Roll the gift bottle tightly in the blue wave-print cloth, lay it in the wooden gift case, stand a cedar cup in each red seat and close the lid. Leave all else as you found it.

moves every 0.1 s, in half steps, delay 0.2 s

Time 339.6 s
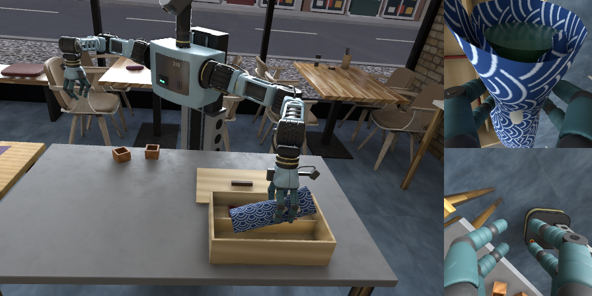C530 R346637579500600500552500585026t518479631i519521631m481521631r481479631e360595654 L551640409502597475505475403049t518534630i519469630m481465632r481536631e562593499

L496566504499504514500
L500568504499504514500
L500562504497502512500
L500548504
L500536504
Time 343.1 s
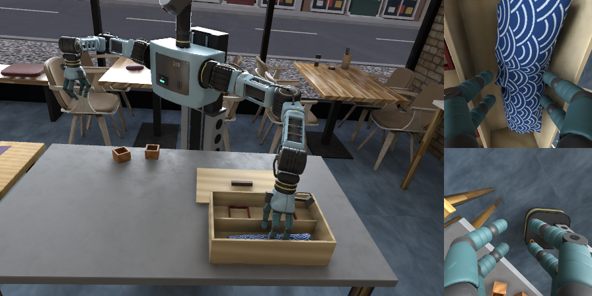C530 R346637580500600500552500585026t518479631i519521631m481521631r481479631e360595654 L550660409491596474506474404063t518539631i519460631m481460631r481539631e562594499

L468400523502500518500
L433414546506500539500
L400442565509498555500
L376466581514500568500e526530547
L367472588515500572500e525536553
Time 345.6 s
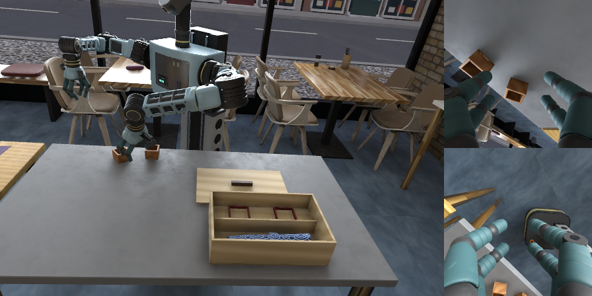C530 R345637580500600500552500585026t518479631i519521631m481521631r481479631e360594654 L428651495487593535442522422066t518541631i519459631m481459631r481541631e509579473

L441520575454524494500
L463512551466516497500
L484506525
L495502510492504501500
hold
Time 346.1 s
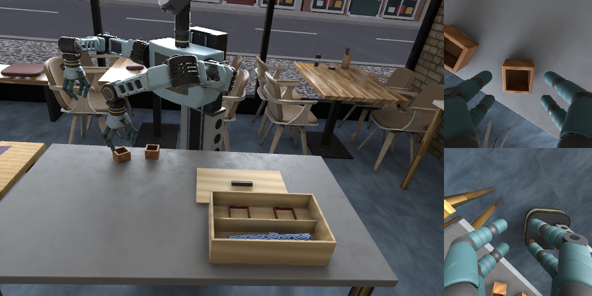C530 R345637580500600500552500585026t518479631i519521631m481521631r481479631e360594654 L411657514500600504426502433066t518541631i519459631m481459631r481541631e475571483

hold
L502500502
hold
hold
hold
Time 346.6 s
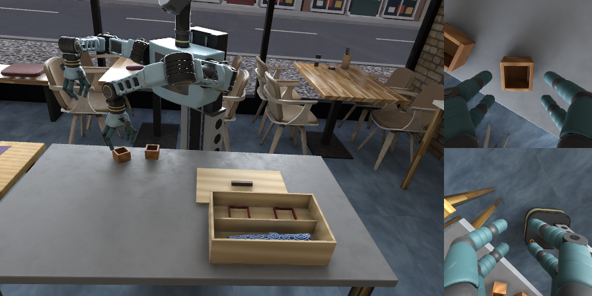C530 R345637580500600500552500585026t518479631i519521631m481521631r481479631e360594654 L410657515500600500425500434066t518541631i519459631m481459631r481541631e473570485

L506500499
hold
hold
hold
hold
L502512500
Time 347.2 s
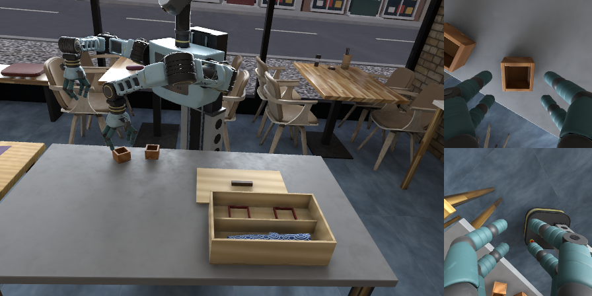C530 R345637580500600500552500585026t518479631i519521631m481521631r481479631e360594654 L410657515500600500425500434066t518541631i519459631m481459631r481541631e473570485

L502526500
L502542500
L504550500t500495500i500505500m500506500r500495500
L504548502
L504542500t500495500i500505500r500495500
L502524500t500495500i500505500m500505500r500495500
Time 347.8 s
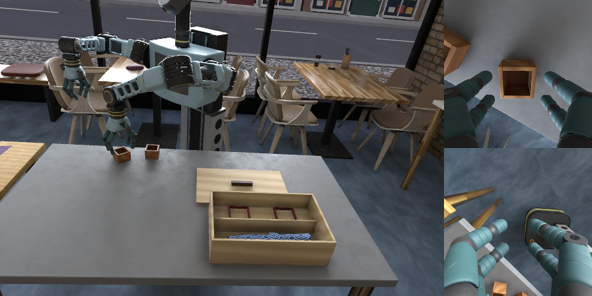C530 R345637580500600500552500585026t518479631i519521631m481521631r481479631e360594654 L410664515500600500425500434062t518539631i519461631m481461631r481539631e471574485

L502512500t500495500i500505500m500505500r500495500
Lt500495500i500505500m500505500r500495500
Lt500499500i500501500m500500501r500495500
Lt500489498i500516497m500516497r500484497
Lt500478494i500533490m500533490r500468490
Lt500470489i500545481m500545480r500457481
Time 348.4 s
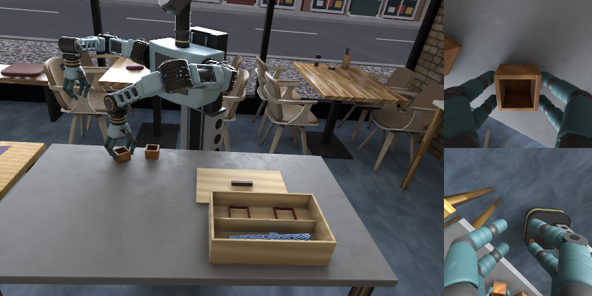C530 R345637580500600500552500585026t518479631i519521631m481521631r481479631e360594654 L410669515500600500425500434051t518533631i519466631m481466631r481533631e470576485

hold
L504490500t500472490
L504472498500502500500r500459482
L517444490500506500500
L539416473500512500500
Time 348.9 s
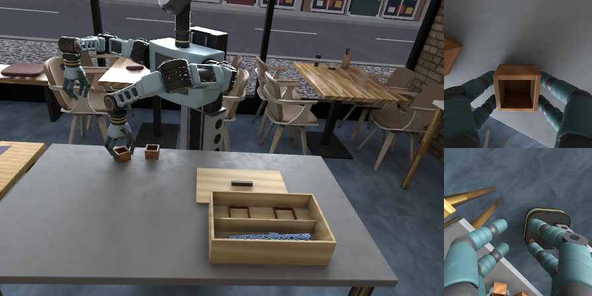C530 R345637580500600500552500585026t518479631i519521631m481521631r481479631e360594654 L410668515500600500425500434047t518530630i519467631m481468631r481531631e470576485

L569412450500516500500
L601430425500518498500
L621454409500518498500e642474463
L632472400500518498500e655488470
L636478400500518498500e660498483
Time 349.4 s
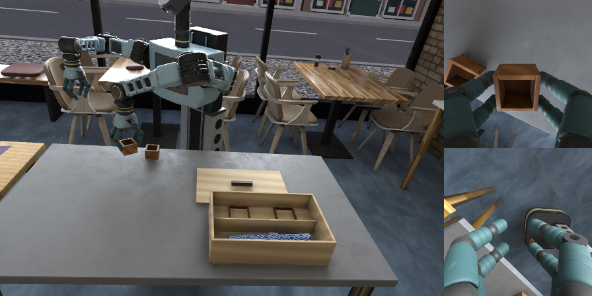C530 R345637580500600500552500585026t518479631i519521631m481521631r481479631e360594654 L422653506499600500419499441047t518530630i519467631m481468631r481531631e484568480

L638480402500518498500e667516494
L641480405500518498500e672542506
L643482409498516498500e675574518
L647482411498516498500
L651482414498516498500
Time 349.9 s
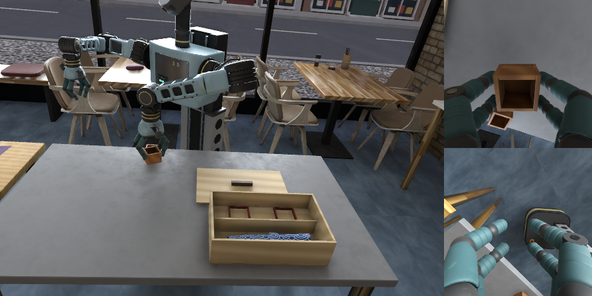C530 R345637580500600500552500585026t518479631i519521631m481521631r481479631e360595654 L450648485499600501412499452047t518530630i519467631m481468631r481531631e520569476

L652482418498518498500
L654482424498518496500
L655482428498518496500
L657482432500516496500
L659482435500516496500
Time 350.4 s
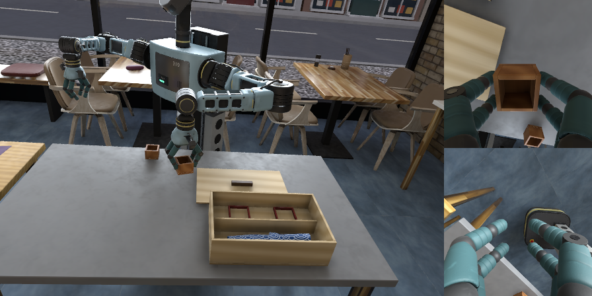C530 R345637580500600500552500585026t518479631i519521631m481521631r481479631e360595654 L481644468499600500407499464047t518530630i519467631m481468631r481531631e553586489

L658480438500516496500
L660480441498516496500
L662480445498516498500
L664482445498518498500
L664482447500518498500e517498534
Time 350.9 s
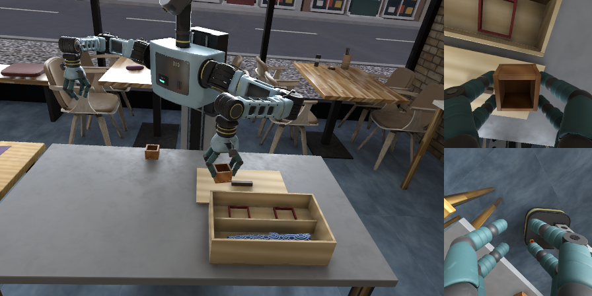C530 R345637580500600500552500585026t518479631i519521631m481521631r481479631e360594654 L517640453499600500403499476047t518530630i519467631m481468631r481531631e568601508

L662482445500518496500
L662480447498516496500
L653492450498516496500
L639514455498514498500
L608546466498512498500e497500492
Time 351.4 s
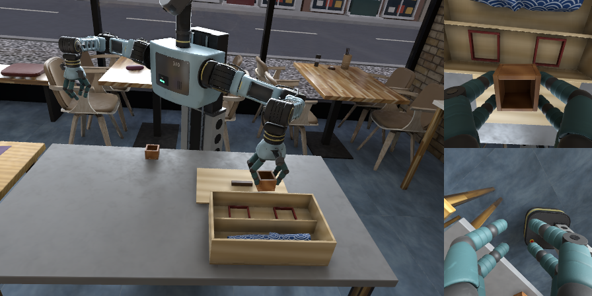C530 R345637580500600500552500585026t518479631i519521631m481521631r481479631e359594654 L547636442499600500401499488047t518530630i519467631m481468631r481531631e570600513

L568574478
L535586491
L514576499
L504554502
L502528502
